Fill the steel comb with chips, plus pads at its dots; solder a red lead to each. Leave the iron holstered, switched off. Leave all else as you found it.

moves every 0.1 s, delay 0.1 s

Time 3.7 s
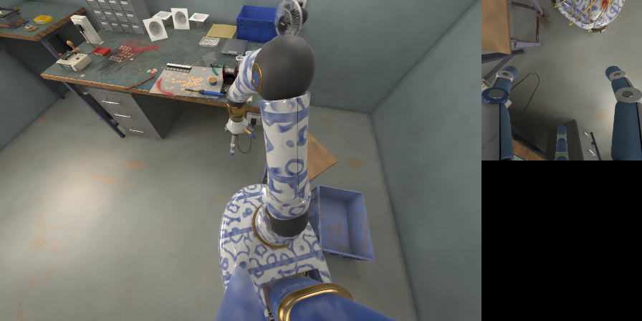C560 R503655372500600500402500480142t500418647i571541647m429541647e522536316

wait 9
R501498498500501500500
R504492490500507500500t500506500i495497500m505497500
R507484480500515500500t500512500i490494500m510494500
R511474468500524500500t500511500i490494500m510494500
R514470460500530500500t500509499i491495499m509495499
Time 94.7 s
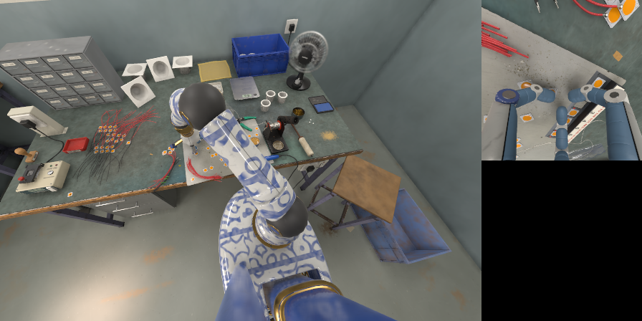C561 R439678372497598520483479596023t500481632i517510633m483510633e479561314

R512490483480500496500
R509493487483500497500t500501500
R504497494
hold
hold
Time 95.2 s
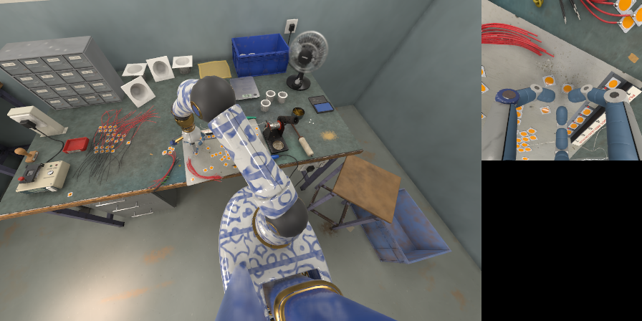C561 R443674366500600500483500599023t500480633i517510633m483510633e485561318

hold
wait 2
R499500504500495500500
R499500507500490500500
R498502510500484500500
R498504512500481501500
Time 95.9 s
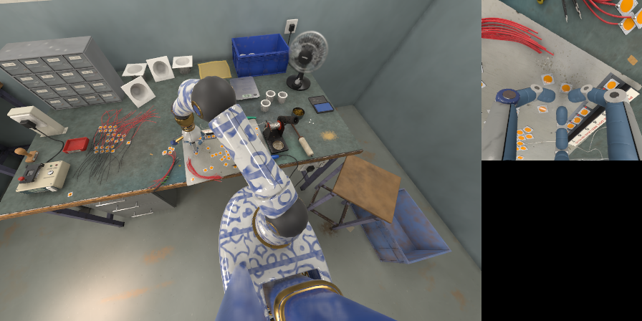C561 R443675368501600500477500597023t500481633i517510633m483510633e485562320

R498507510500483501500
R499506506500487500500
R500504501500493500500
hold
R500500500
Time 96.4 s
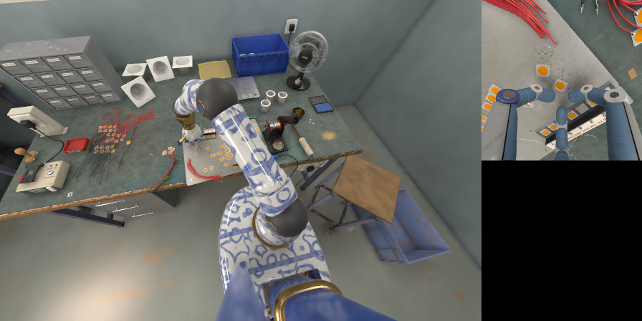C561 R442677371500600500453500588023t500481633i517510633m483510633e486565324

hold
hold
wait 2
R497501495
R495503491
R495504491
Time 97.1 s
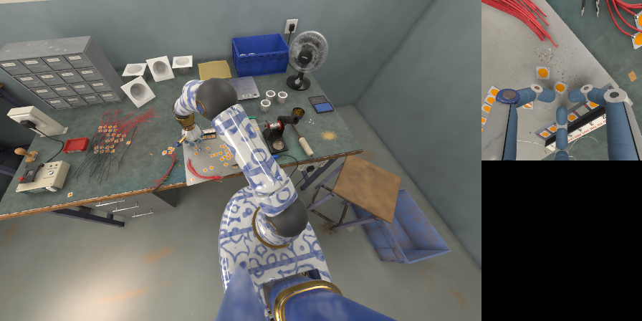C561 R441678370500600500453500588023t500481633i517510633m483510633e486565324

R497504494
R498504496500499500500
R499504498
hold
R500501500
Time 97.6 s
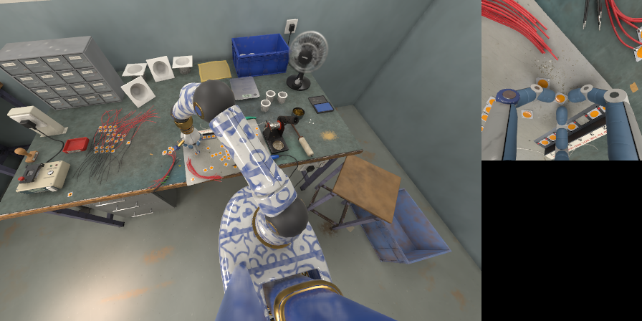C561 R440680368500600500452500588023t500481633i517510633m483510633e484566323

hold
Rt500499500
Rt500502500i498499500m502499500
Rt500505500i496498500m504497500
hold
Rt500504500i496498500m504498500
Rt500501499i498499499m502499499
Rt500503497i495497496m505497496
hold
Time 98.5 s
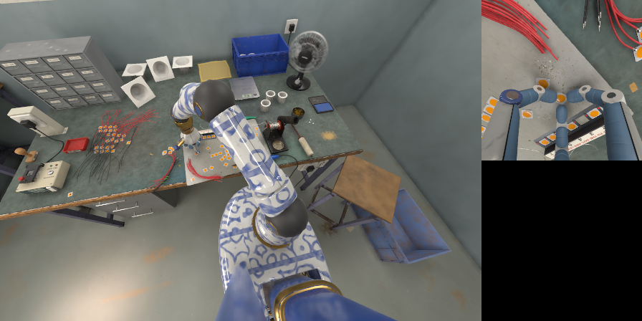C561 R440680368500600500452500588018t500484633i514509633m485509633e484566323

hold
Rt500503498
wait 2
R500497500
R500494502500502500500
R499490510501509500500
R499490518502517501500
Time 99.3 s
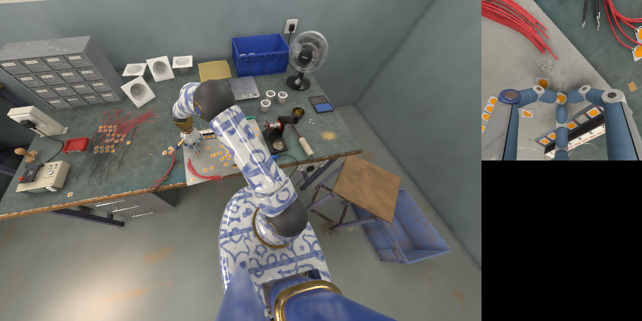C561 R440679368500600500453500588018t500483632i515508633m485508632e484565323

R498498522502522501500
R499507521502521501500
R499508514502514500500
hold
R500500500
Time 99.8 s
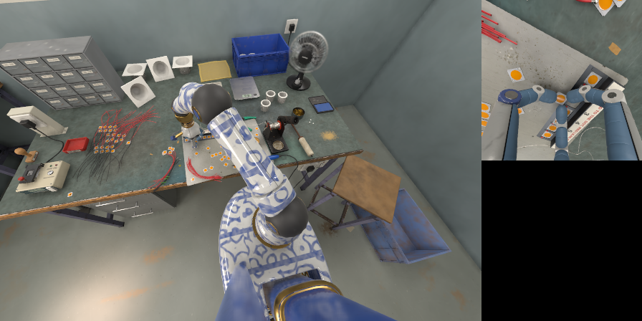C561 R439679377499600503482497598018t500483632i515508633m485508632e482569324

hold
hold
R500500500
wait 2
R500501500
R501503499
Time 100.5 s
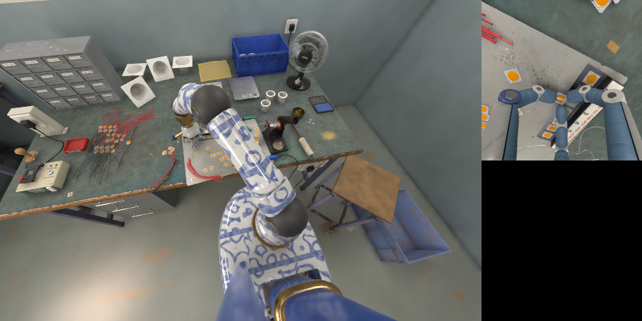C561 R439679378500600504483496598018t500483632i515508633m485508632e482569324

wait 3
Rt500502499i496498498m504498498
Rt500501499i499499499m501499499
Rt500499500i501500500m499500500
Rt500498500i501501500m499501500
Rt500498500i502501500m498501500
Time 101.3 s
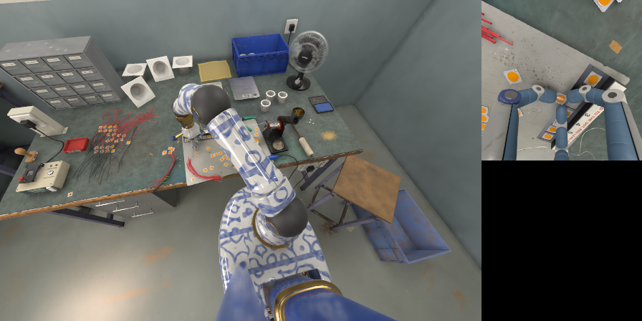C561 R439680377500600504483496598019t500483632i515508632m485508632e482570324

hold
hold
R500496500
R500493500i501501501m498501501
R500494499m499501501
hold
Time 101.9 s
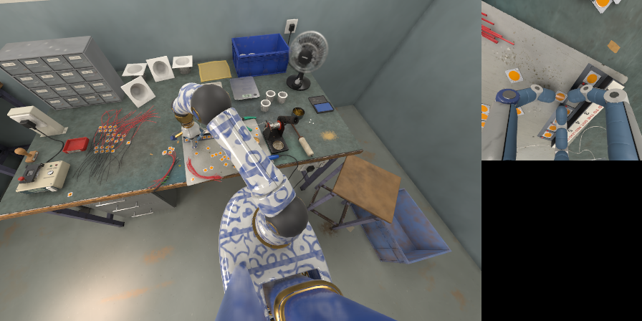C561 R439678377500600504483496598022t500481632i517509632m483509632e482569323

hold
hold
R500498499t500494500i505503500m496502500
R500496499t500488501i510505500m491505500
R500494501502500501500t500486503i513508504m487508504
R500494504505500501500t500487508i515509511m485509511
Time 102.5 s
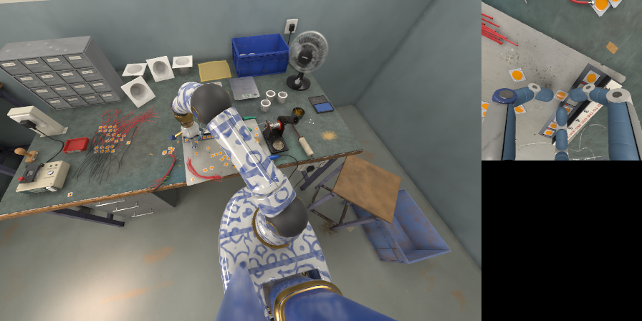C561 R439677377500600504483496598029t500478632i519511633m481511633e482568323

R499494505507500501500t500484512i512507511m487507511
R499495505507500501500t500488510i511506509m489506509
R499495506507500502500
R499494506508500502500
R499495506508500501500
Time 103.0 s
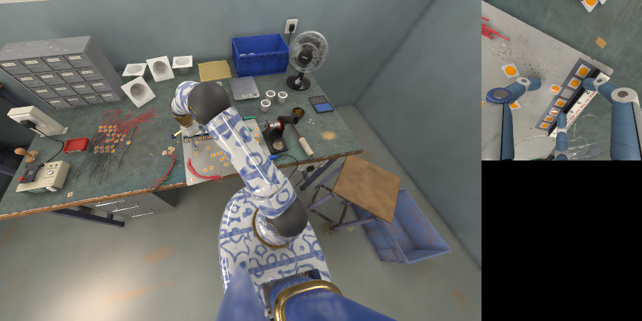C561 R439674380497599514483485598075t500455647i540522646m460522646e482564319

R499495507508500501500t500499500
R499495506507500501500
R499495505507500501500
R499500503
R500504501
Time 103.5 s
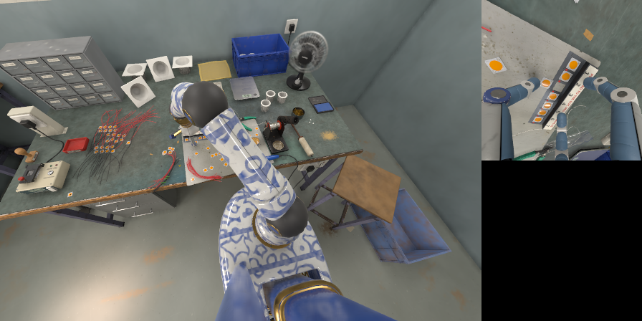C561 R438672383495596527484472595078t500453647i541523647m459523647e480561315

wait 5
R500501500t500499500
hold
hold
hold
hold
R500500503t500498500
R499499507
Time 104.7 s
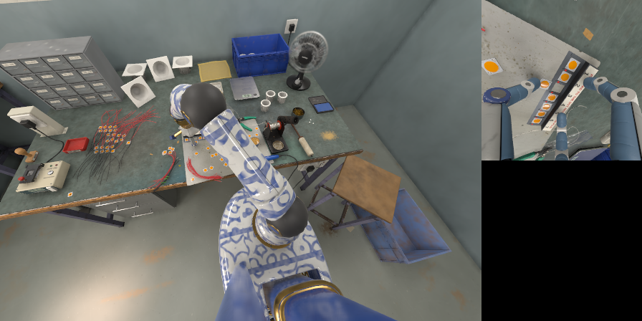C561 R438673383495596528484471594077t500454647i541523647m459523647e480562315

R499499509
R498499509
R498500508t500501500
R498500508
R499500508
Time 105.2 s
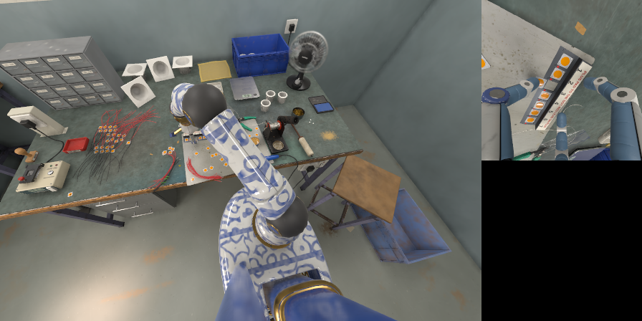C561 R437672387495596528484471594079t500452646i541523647m459523647e480564317

R499500507
R499499506
R499499506
R499499505
R499499504
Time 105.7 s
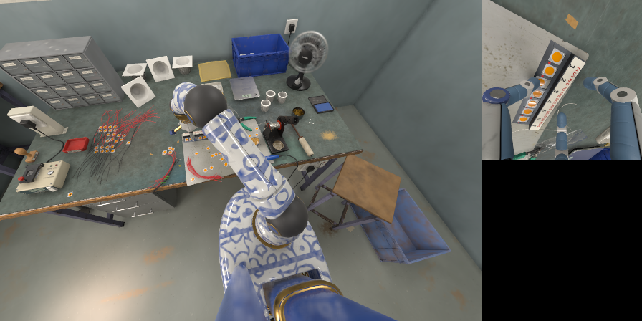C561 R437672391495596528484471594078t500453646i541523647m459523647e480566319

R500499504
R500500503
R500500502
R500499500
R501496497
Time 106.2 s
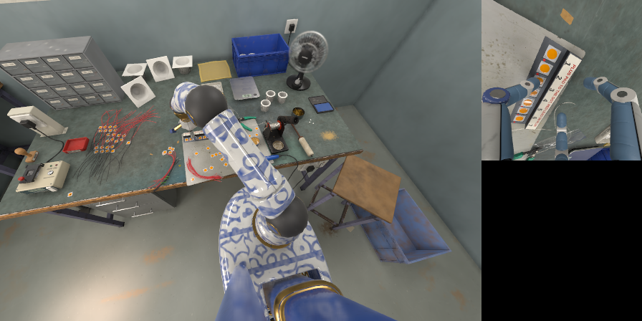C561 R436672392495596529484471594078t500453646i541523647m459523647e480567320

R501493493
R502493490
R502495489
R502498492
hold
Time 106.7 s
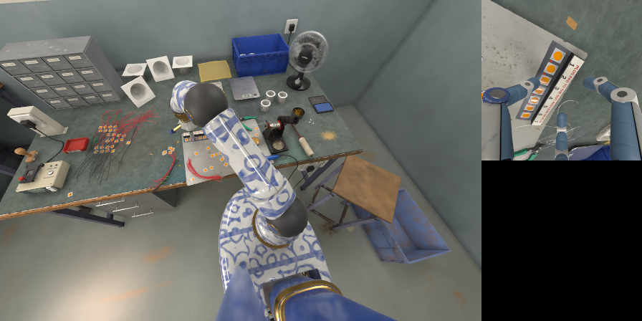C561 R437670389495596529484471594078t500453646i541523647m459523647e480564317

R500499499
hold
hold
hold
R509500504
R518500508
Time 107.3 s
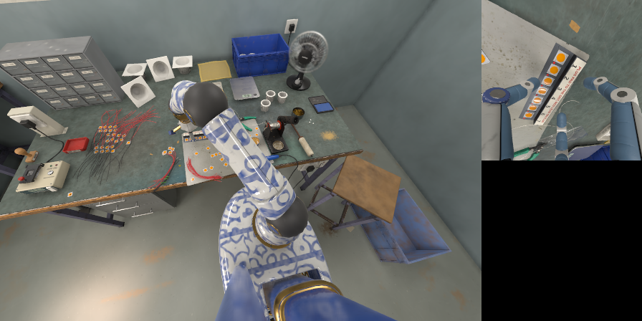C561 R437669388495596529484471594078t500453646i541523647m459523647e480563317

R528500512
R533501515
R529503515
R521506512
R510506507
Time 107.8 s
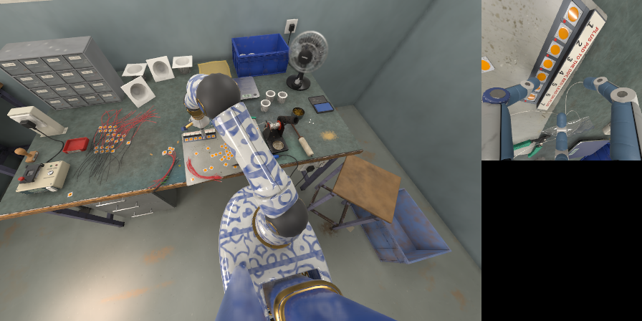C561 R451671394495596529484471594078t500453646i541523647m459523647e487561321

R504504502
hold
hold
R499500500
R498500500
R497500500
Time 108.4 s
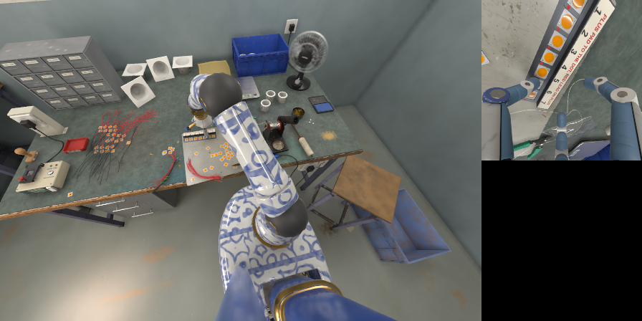C561 R453672396495596529484471594078t500453646i541523647m459523647e488562322

R497500499
R497500499
hold
R499500500
R499499500
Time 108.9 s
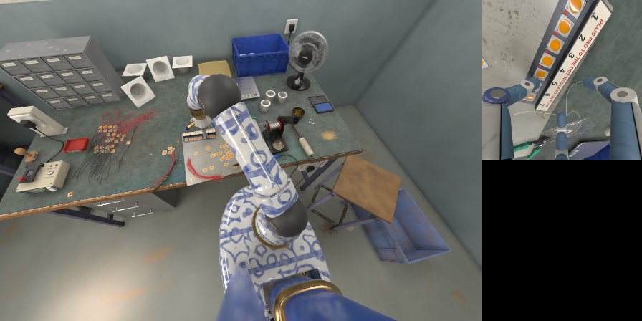C561 R451672395495596529484471594078t500453646i541523647m459523647e487562322

R500497499
R500494497
R501494489
R500494482
R501497485
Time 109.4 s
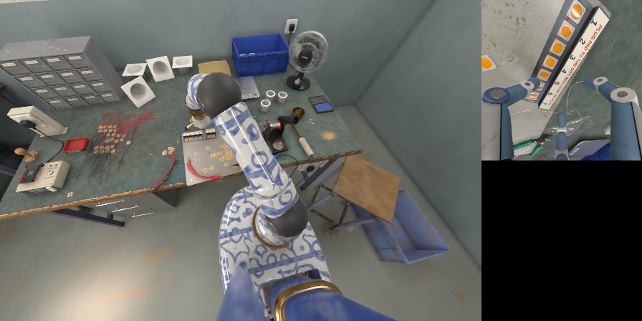C561 R451670392495596529484471594078t500453646i541523647m459523647e488560321

hold
hold
hold
hold
R500495500t500506497i495497496m505497496
R500493498t500510492i490495490m510495490
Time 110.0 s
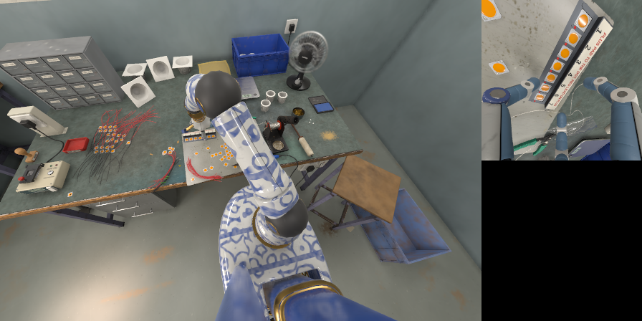C561 R452670390495596529484471594077t500453646i541523647m460523647e488558318

R502499487t500512488i490494488m511494488
R504508474500499500500t500512490i490494490m510494490
R507510457500494500500t500509494i490494495m509494495
R510507445498487500500i490495498m509495498
R511503441496475499500i491495499m509495499
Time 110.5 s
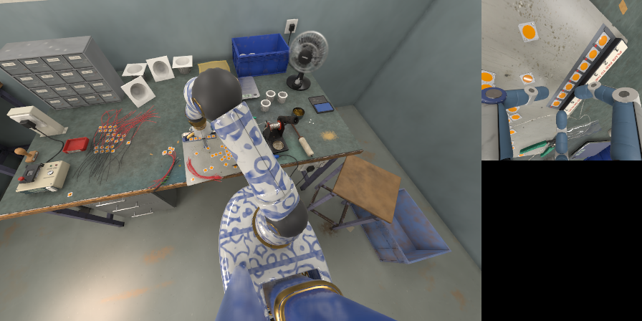C561 R454671377493596528478471593041t500471633i524514633m476514633e488554313

R510502445495465497500t500503499i490495499m510495499
R509501454495460496500t500505500i495497500m505497500
R508501461495458496500t500508500i496497500m505497500
R506501467495457495500t500508500i500499500m501500500
R505501471495457495500t500501499i496498498m504498498
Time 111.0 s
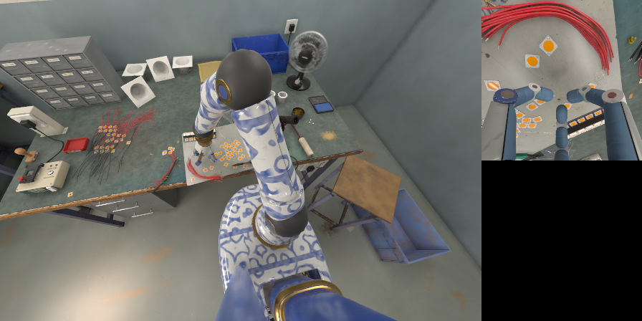C561 R458672353486598516430479568022t500477633i515508633m485508633e501545311

R504501474496458494500t500501500i499500500m501499500
R504502477498458494500t500502500e514504513
R503504478499458494500t500503499i498499499m502499499
R503505480499458494500t500502500i500500501m499500500
R502506481500458494500t500501500i499499500m501500500
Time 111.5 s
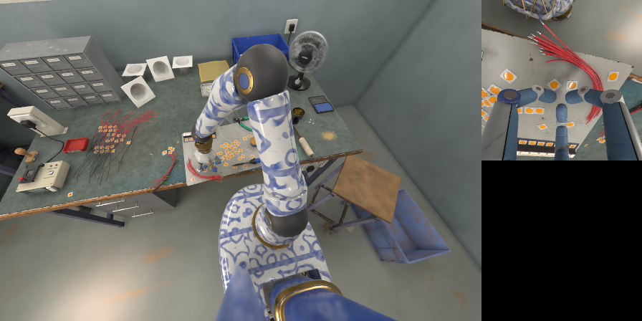C561 R460674339490600501400490501015t500482632i513507632m488507632e509546316

R502506483501460494500t500503499i497498498m503498498
R502506485502466496500t500501500i500500499m501500500
R501504489502474497500t500501501i501501501m499501501
R501502494501486498500
R500500498500495499500m498501501
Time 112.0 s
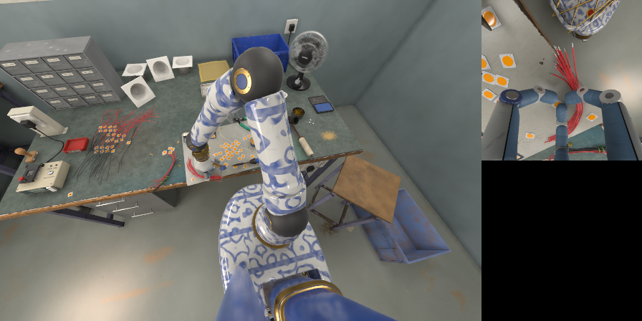C561 R461677331500600500421500438013t500484633i512507632m489507632e507548318

hold
hold
hold
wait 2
R503500501501495500500
R507501502503488501500
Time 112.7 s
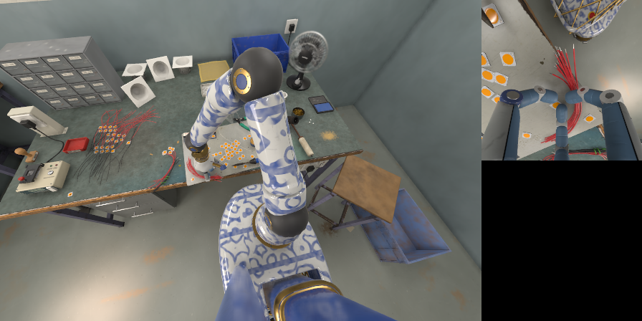C561 R461677330500600500423500437014t500485633i512507633m487508633e507548319

R510501504504482501500
R512502504504478501500
R510503504503480501500
R507505502503484501500
R504505501502491501500
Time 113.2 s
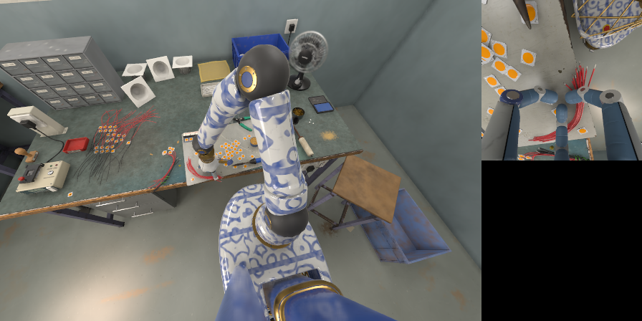C561 R466678332497600505447503415014t500485633i512507633m487508633e509547318

R501504500
R500502500
R500501500
hold
Ri501500500
hold
R501500503
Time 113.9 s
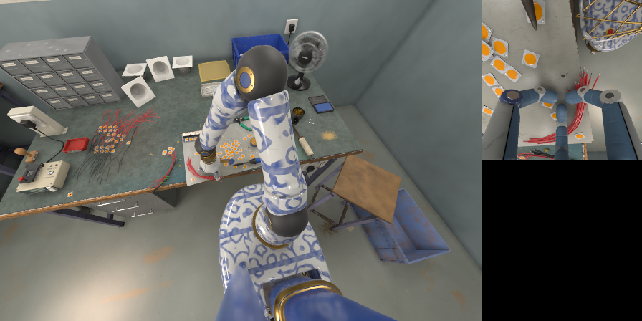C561 R467679332496600506451504413014t500485633i512507633m487508633e509547318

R502500506
R502500507
R502500507
R503500507
R503500507
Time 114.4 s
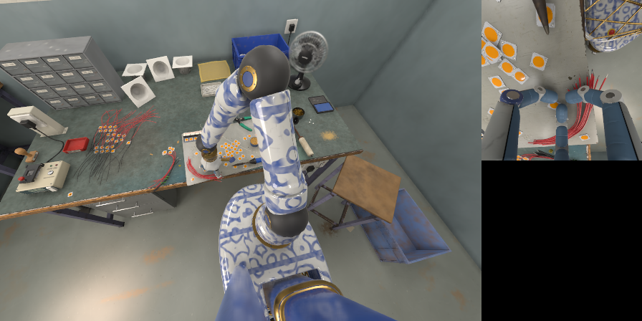C561 R467679335496600506451504413014t500485633i513507633m487508633e510547320

hold
hold
R500497500
R499495498499500500500
R494496489496500498500
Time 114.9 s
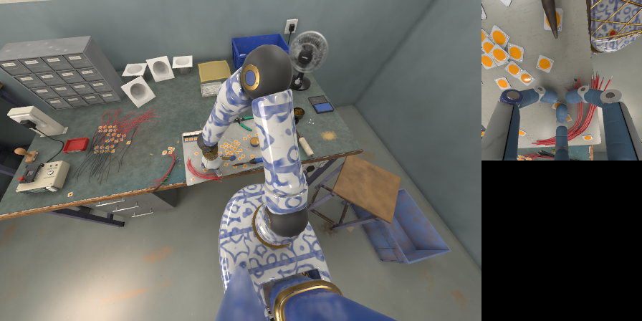C561 R468679337496600506451504413014t500485633i513507633m487508633e511548320

R490498481494500496500
R492499484
R497499493498500499500
hold
hold
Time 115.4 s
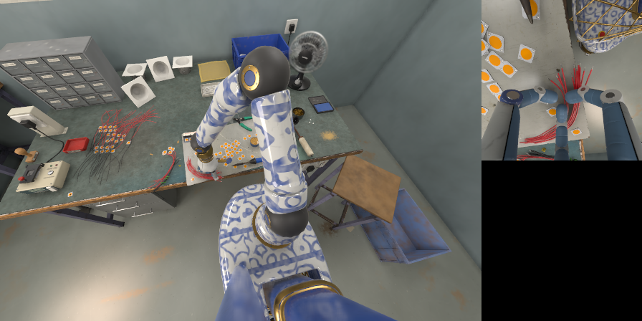C561 R465678331500600501451500413014t500485633i513507633m487508633e511548321

hold
hold
hold
R501499501501493500500
R502498503502485501500
R503498505502477502500
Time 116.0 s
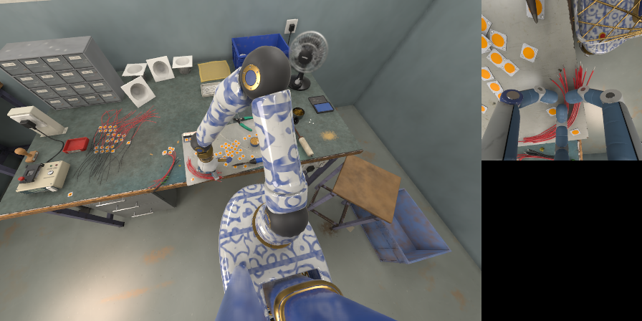C561 R465678331500600501457501410014t500485633i513507633m487508633e511549321

R504499507502472503500
R505500508503469503500
R504501507503469503500
R503502505502474503500
R502503504501481502500
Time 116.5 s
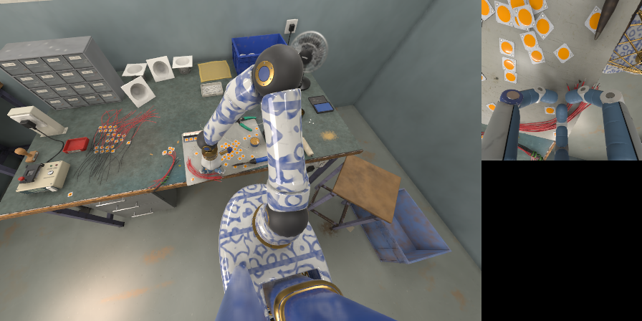C561 R467677335494600504502504400014t500485633i513507633m487508633e517549324

R501503502500489501500
R500504501
hold
hold
hold
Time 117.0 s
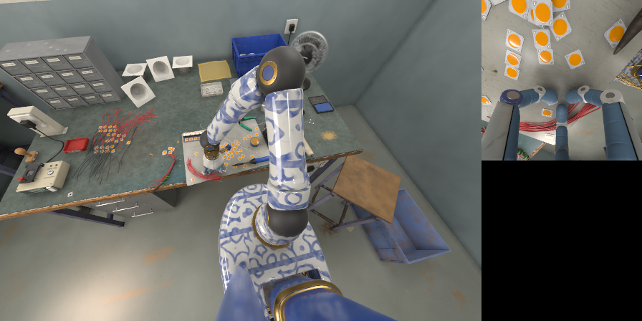C561 R468679336492600503520504402014t500485633i513507633m487508633e520551326

R502500502
R503500504
R503500505
R502500505
R503500506
R503500506
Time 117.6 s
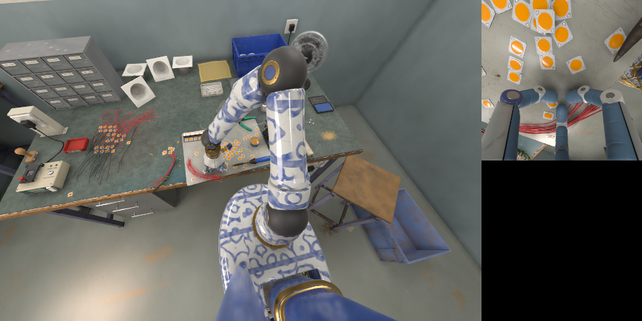C561 R468679337492600503520504402014t500485633i513507633m487508633e521552327

hold
R500499501
R500496500
R500494500500502500500
R499496497500511499500
